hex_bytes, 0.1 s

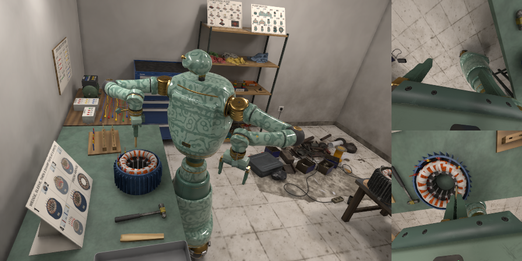R -243 702 1142, -1 100 1, -31 -1 95, 3. L 251 732 900, 0 100 1, -87 0 49, 110. Base. Camera 1772, 6 49 87, 99 -11 0

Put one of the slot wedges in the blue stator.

7E47DF8EE7FF807820FF3800800800800800800000800800800
